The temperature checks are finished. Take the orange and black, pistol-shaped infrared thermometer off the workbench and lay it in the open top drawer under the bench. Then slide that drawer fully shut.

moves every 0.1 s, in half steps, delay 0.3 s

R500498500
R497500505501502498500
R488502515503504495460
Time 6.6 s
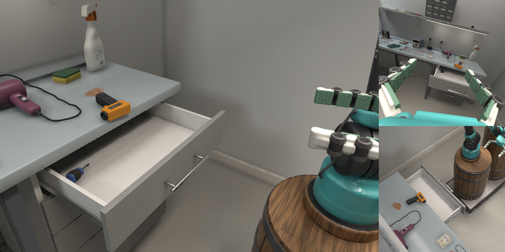C531 R542542329409507542542499591116

R472508536506510487460
R456514557508516477460
R446516571508522471500
R440518579506526469460
R437520583502526468500
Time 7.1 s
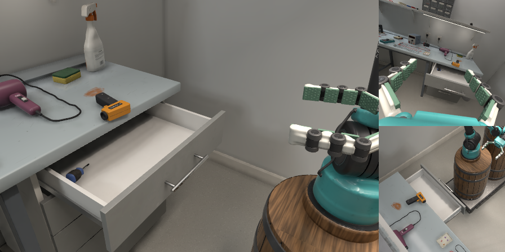C531 R537544334413512547547493588115

R435520582500528467500
R437520583496528468500
R437520581493526471500
R437520581491524473500
R435518580488522474500
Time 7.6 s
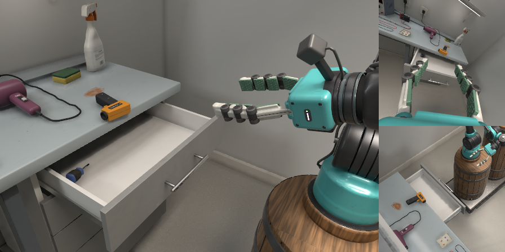C531 R520550357434534567562474574072

R435518580485520477500
R435518580485518479500
R433518580484516483500
R433518580481514485500
R433518580480510489500
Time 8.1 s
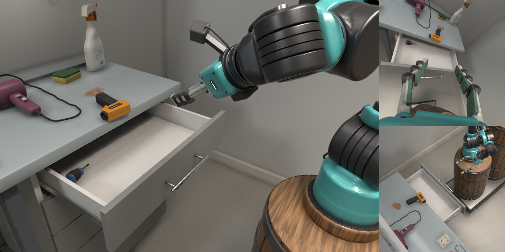C531 R502556379461556574569465563072

R433518580480508490500
R433520581481506493500
R431522579480504497500
R433524580480502499500
R433526580481500501500
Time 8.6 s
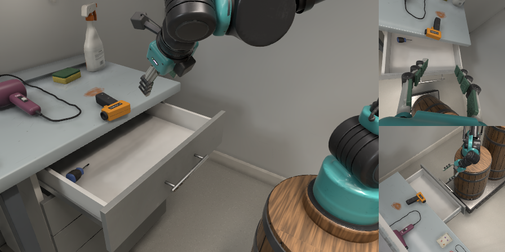C531 R483562401478573565572467561072

R434528578482500504500
R434530576482498506500
R434534578483496508500
R434536578485496509500
R435534574485496510500
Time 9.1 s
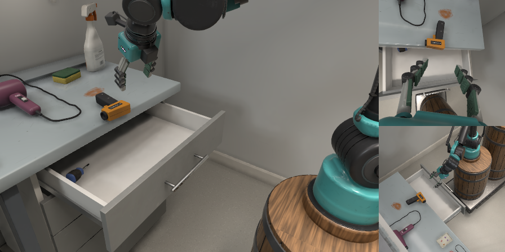C531 R465570423479584551573479565072

R438530568487496511500
R449526559491496510500
R459520547493496511500
R470514534496496509500
R482508522
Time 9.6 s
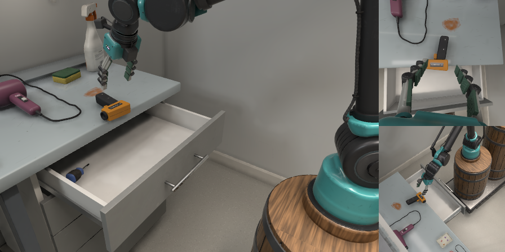C531 R447579443471588538571494570072

R491502510499500502500
R499498504499500502500
hold
hold
hold
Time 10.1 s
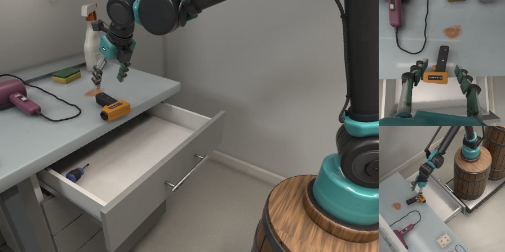C531 R441583450466588534570500571072

hold
hold
R503494497
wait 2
R500498500
R499506504
R496518507
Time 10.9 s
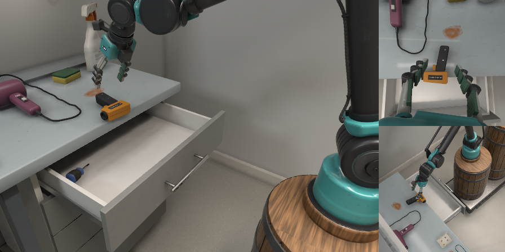C531 R442582450465587534570500571072

R490536514
R487552519
R487558519
R488556515
R491548510
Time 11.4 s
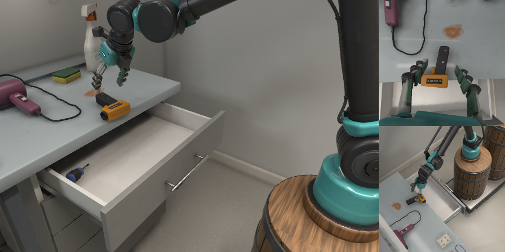C531 R440589453465587534570500571072

R494536507
R497524505
R499514504
hold
hold
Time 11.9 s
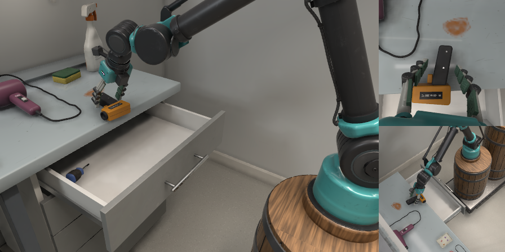C531 R437603456465587534570500571072

hold
R501498498500500500460
R501498498500500500460
R502496499500500500460
hold
hold
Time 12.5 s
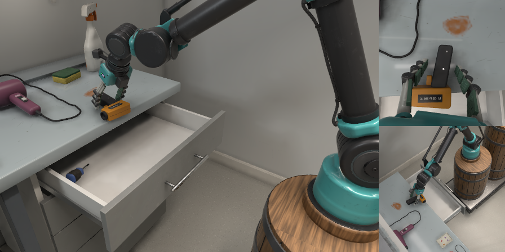C531 R436604456465587534570500571072

R500498500500500500460
R500498500500500500460
R502496501500500500461
R502496499
hold
